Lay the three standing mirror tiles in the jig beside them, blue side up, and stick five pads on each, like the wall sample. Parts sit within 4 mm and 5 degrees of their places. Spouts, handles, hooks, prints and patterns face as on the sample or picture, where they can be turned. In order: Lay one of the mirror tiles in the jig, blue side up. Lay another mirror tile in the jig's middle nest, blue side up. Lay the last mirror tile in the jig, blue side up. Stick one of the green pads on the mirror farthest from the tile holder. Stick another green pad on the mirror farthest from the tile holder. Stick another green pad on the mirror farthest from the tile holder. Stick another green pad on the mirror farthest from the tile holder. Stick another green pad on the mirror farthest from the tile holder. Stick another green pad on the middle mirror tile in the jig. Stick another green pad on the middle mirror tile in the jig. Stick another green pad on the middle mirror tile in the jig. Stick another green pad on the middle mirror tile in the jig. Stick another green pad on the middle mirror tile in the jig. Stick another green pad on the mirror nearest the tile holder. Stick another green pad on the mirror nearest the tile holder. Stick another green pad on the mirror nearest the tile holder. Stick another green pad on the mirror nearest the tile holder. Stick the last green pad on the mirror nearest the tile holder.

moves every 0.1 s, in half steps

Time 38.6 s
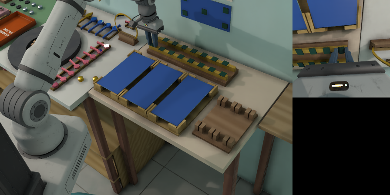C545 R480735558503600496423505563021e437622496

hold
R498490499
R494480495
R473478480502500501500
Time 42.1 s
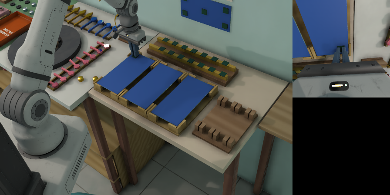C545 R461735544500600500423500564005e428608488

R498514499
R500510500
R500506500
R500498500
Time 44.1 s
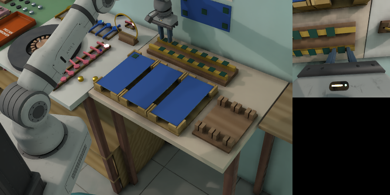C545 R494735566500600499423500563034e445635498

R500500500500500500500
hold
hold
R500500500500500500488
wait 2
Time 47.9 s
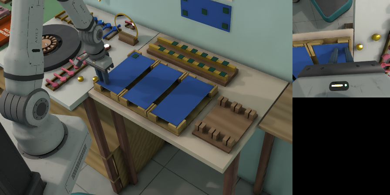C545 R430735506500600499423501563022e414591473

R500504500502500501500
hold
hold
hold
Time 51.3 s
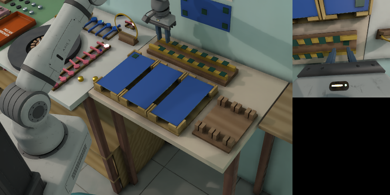C545 R491730556500600500423500564034e443623492

R486522454
R494526476
R496520492
R498512499
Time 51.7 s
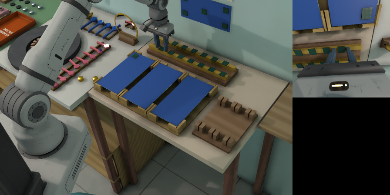C545 R490735550500600500423500564034e443621490

R500504500
hold
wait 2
R500502500500500500488
hold
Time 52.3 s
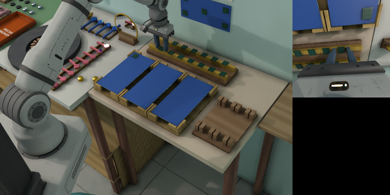C545 R490735550500600500423500564034e443621490

hold
hold
hold
hold
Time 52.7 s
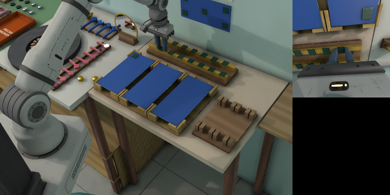C545 R490735550500600500423500564024e443621490

R500500500497500497500
R500500500495500493500
R500500500495500493500
hold
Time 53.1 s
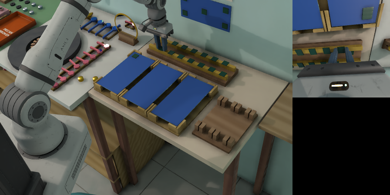C545 R490735550503600497423505564024e442621491

R500500500498500499500
R499502502498500499497
R500502500498500499490
R500502500500500500490
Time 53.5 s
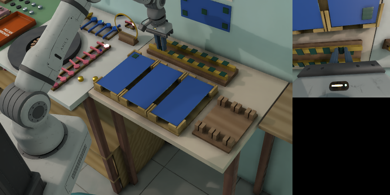C545 R489735550504600496423506563014e442621492

R500502500500500500503
hold
hold
hold
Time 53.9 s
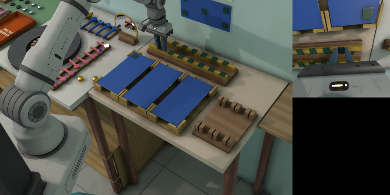C545 R489735550504600496423505564021e442621492

R500500500
hold
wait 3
R498488499
R492478494
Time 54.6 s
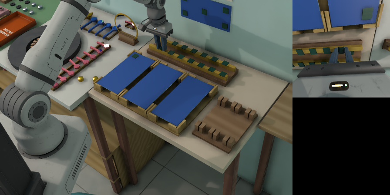C545 R489734550504600496423506563021e442621491

R468480476
R442490457502500501500
R426494446
R416496438500500503500
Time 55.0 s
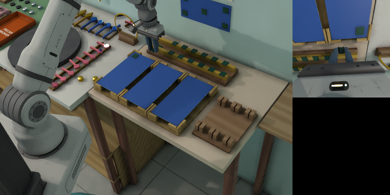C545 R479731542504600497423505563021e436611486

R412500437500500503500
R412500437
R413500435500500503500
R415500437502500504500
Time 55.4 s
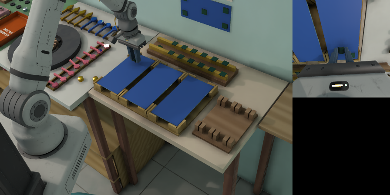C545 R460731528502600497423503563021e427600479

R415500437
R415500437502500501500
R416500438500500503500
R421500442500500503500
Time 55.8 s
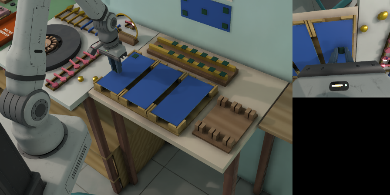C545 R441731515501600499423501563021e418592473

R435510453
R451520465500500503500
R474524481
R491520492
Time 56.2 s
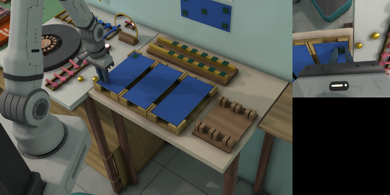C545 R430734507500600499423500563021e414590472

R498512499500500500500
hold
hold
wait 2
R500498500500500500506
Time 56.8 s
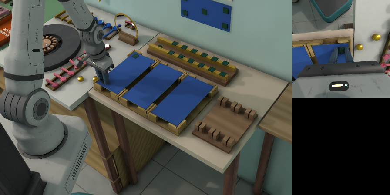C545 R430736506500600499423500563021e414591473

hold
hold
hold
R500496500
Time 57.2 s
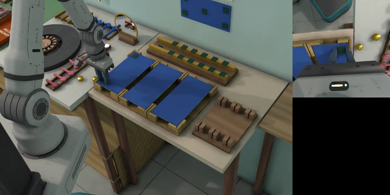C545 R430735506500600499423500563027e414591473

R501490498
R501488498
hold
hold
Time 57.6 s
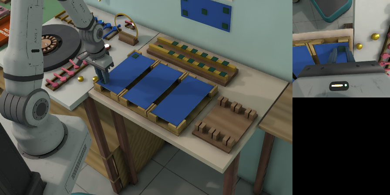C545 R430734506500600499423500563027e414590471

hold
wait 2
R499498502500500500480
R499498502500498500500
R499500502
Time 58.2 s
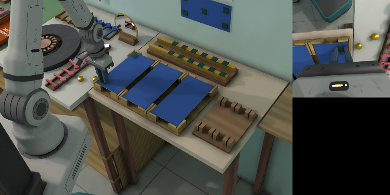C545 R430734507500600499422500563015e414590471

R500504500
R500510500
R500514500
R500510500
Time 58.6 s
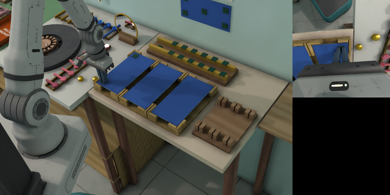C545 R430735507500600499422500563005e414591473

R500506500
R500494500
R505482504500500500529
R522470521
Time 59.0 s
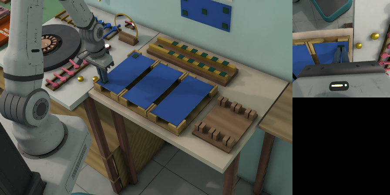C545 R431732507500600499422500563009e414590471

R543470542500502500525
R564482561500504500500
R576494571500504500500
R579500574
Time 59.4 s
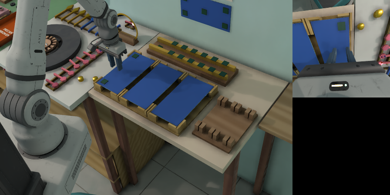C545 R445729521499600499424500565030e418592474

R579500574500502500500
R581498575500504500500
R581498575501504498500
R581500575501504498500
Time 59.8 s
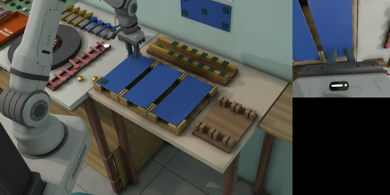C545 R460729535499600499425500566030e427602482

R579500574
R579500574501502498500
R579500574501504498500
R573504569
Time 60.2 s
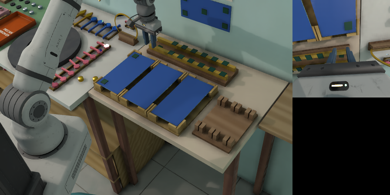C545 R480730553499600499427500568030e436614490

R563514558
R537534536501502498500
R513548513
R502542501
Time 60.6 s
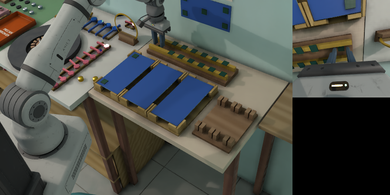C545 R486738560500600499428500569030e442627496

R500528500
R500512500
hold
R498500499
hold
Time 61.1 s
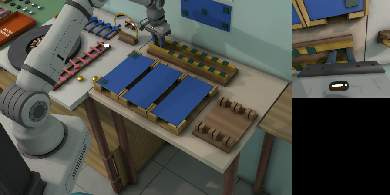C545 R487740560500600500428500569030e442628496

hold
R500500500499500502492
hold
hold
hold
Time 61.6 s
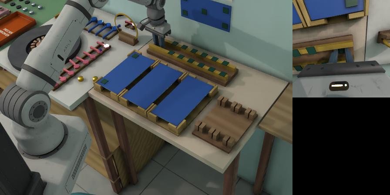C545 R487740560499600499428500569022e442629497

R500500500502500501497
R500498500506500505490
R501498498508500506500
R501500498505500504509
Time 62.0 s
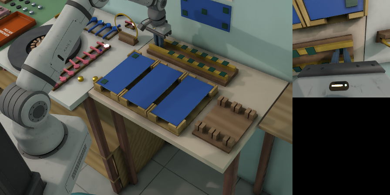C545 R487740560497600502428496569012e443628496

hold
hold
hold
hold
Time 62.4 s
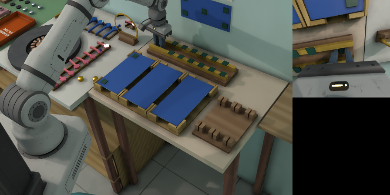C545 R487740560496600503428495569021e443628495

hold
hold
R498490499
R497476497
R491458489
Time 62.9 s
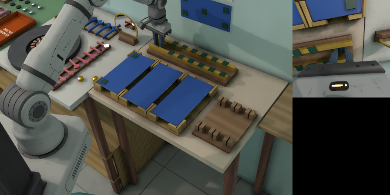C545 R486737559496600503428495569021e443627495

R479452475500498500500
R457468451498496499500
R440486432497496497500
R435498422
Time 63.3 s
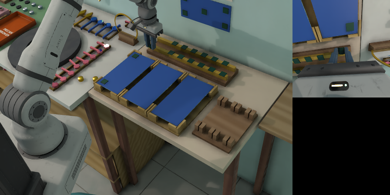C545 R478731550497600502426497567021e437614489

R436500421498496499500
R433500421498496499500
R432498422496496499500
R435500425496496499500
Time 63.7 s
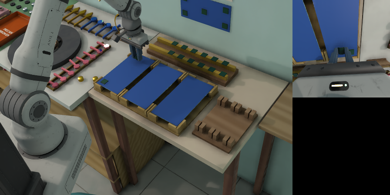C545 R464731533499600501424498565021e430602481

R441502430498496499500
R454510443498496499500
R466520459
R480524478
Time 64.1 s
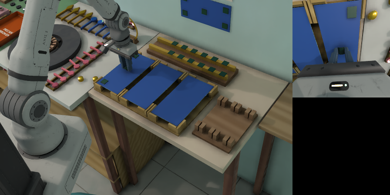C545 R453734520500600500423500563021e425597476

R492520491
R498510499
R500504500
hold
hold
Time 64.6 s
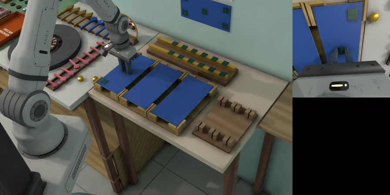C545 R452736519499600500423500563021e425598477

hold
R498500499
R497500497500500500507
hold
hold
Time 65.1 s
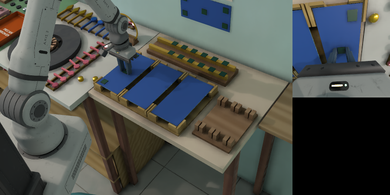C545 R452736519499600500423500563028e425597477

hold
hold
R502492501
R503486503
hold
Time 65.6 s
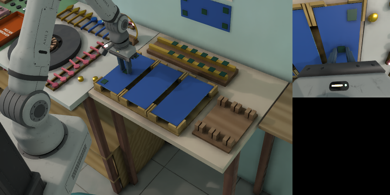C545 R452734519499600500423500563028e425597476

hold
R500500500
hold
hold
R500498500500498500479
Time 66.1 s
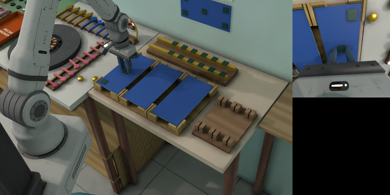C545 R452734519499600499423500563028e425597476

hold
R498500499500498500500
R498504499
R500510500
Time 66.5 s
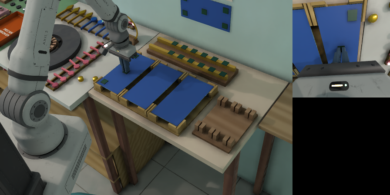C545 R452734519499600499422500562005e425597476

R500514500
R500510500
R498506499
R498496499
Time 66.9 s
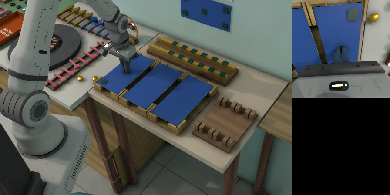C545 R452735519500600500422500562005e425597477

R502484501500500500529
R518472515
R541468529
R562480544
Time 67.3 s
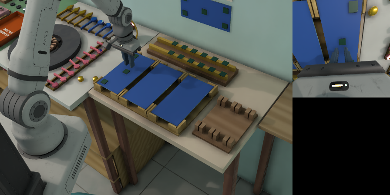C545 R456730522500600500422500562018e425597476

R576492556
R582500561
R582500561500502500500
R581500559
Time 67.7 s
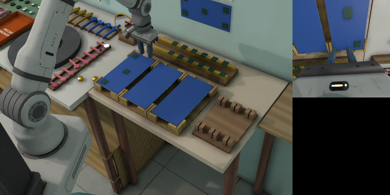C545 R475730537499600499422500563034e434605482

R581498559
R582500561
R581500559
R578500557
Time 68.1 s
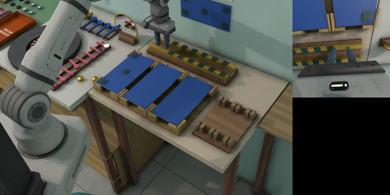C545 R493730550499600499422500563034e443618488

R573500553
R556512542
R537524528
R518526515
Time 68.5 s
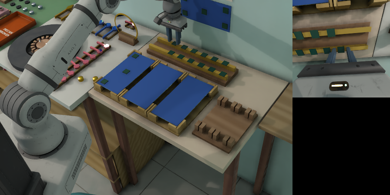C545 R503733557499600499422500563034e450633493

R506520505
R500510500
hold
R498502499500502500500
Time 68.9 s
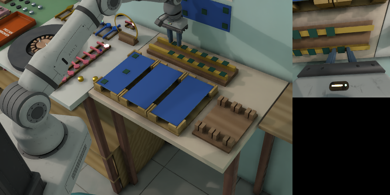C545 R504735558499600499422500563034e450635494

hold
hold
R498502499500500500488
hold
hold
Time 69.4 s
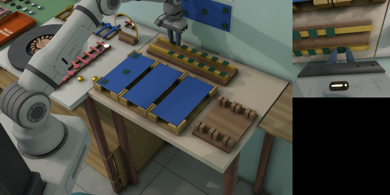C545 R504735558500600499423500564027e450635494

hold
hold
R500500500495500496500
R500500500494500492500
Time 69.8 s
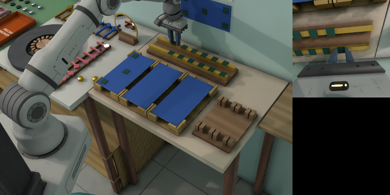C545 R504735558501600497423503564024e450635494

hold
R500500500
R500500500498500499500
hold
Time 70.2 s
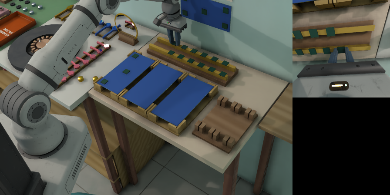C545 R504735558503600496423505564024e449635495

hold
hold
hold
hold
hold
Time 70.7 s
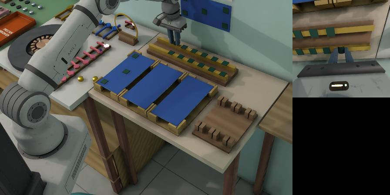C545 R504735558503600496423505563022e449635495

hold
R498488499
R491478492
R469478474502500501500
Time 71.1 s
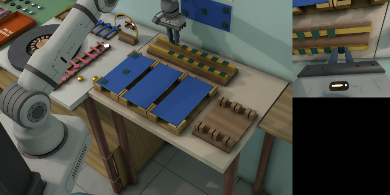C545 R502732557503600496423505563022e448632494

R446488452
R429494438503500503500
R421498432502500504500
R420500431502500504500
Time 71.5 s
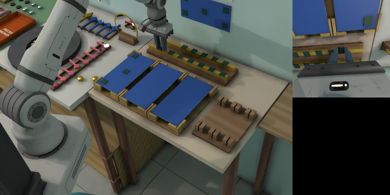C545 R487731543501600498423502564022e442616487

R423502436
R437510447500500503500
R452520460500500503500
R474524478
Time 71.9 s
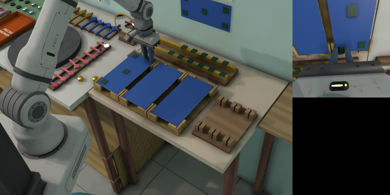C545 R475733534500600499423501564022e436607482

R489520491
hold
R501504498
hold
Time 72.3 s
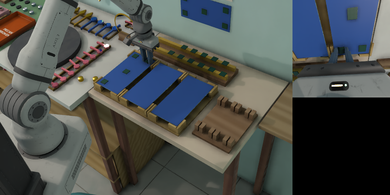C545 R474736532500600499423501564022e436607483

hold
hold
R500500500500500500506
hold
